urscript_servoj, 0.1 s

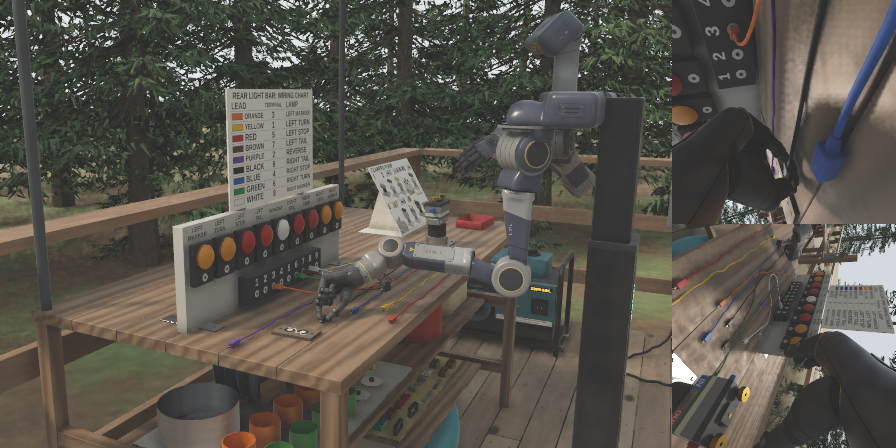R joints 97 63 -53 92 110 -95 -111, 400 -439 289, 71 0 -71, 0 100 0, 96, tips 15 -12 123, 21 106 124, 4 106 125, -13 107 122, -28 104 102. L joints 45 7 -34 87 -41 -48 -11, 493 441 14, -2 79 -61, -100 -2 0, 2, tips 15 -35 123, 16 -60 124, 7 -44 66, -10 -41 59, -22 -41 53. Torso joints 647. Base. Camera -225 1772 556, 45 -87 -20, -89 -46 0
servoj([1.6937, 1.1046, -0.9228, 1.6043, 1.9257, -1.6551, -1.9402]) # right
rq_move(0) # right
set_thumb([0.015, -0.012, 0.123]) # right
set_index([0.021, 0.106, 0.124]) # right
set_middle([0.004, 0.106, 0.125]) # right
set_ring([-0.013, 0.107, 0.122]) # right
set_little([-0.028, 0.104, 0.102]) # right
servoj([0.7799, 0.1286, -0.6010, 1.5175, -0.7144, -0.8413, -0.1853]) # left
rq_move(251) # left
set_thumb([0.015, -0.035, 0.123]) # left
set_index([0.016, -0.060, 0.124]) # left
set_middle([0.007, -0.044, 0.066]) # left
set_ring([-0.010, -0.041, 0.059]) # left
set_little([-0.022, -0.041, 0.053]) # left
set_torso([0.647])
set_base([0.000, 0.000, 0.0000])

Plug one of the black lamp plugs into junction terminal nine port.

servoj([0.7737, 0.1508, -0.6009, 1.6025, -0.6276, -0.9201, -0.3110]) # left
rq_move(255) # left
set_thumb([0.016, -0.041, 0.122]) # left
set_index([0.016, -0.054, 0.123]) # left
set_middle([0.007, -0.044, 0.064]) # left
set_ring([-0.010, -0.042, 0.057]) # left
set_little([-0.022, -0.042, 0.052]) # left
set_base([0.000, 0.000, 0.0003])
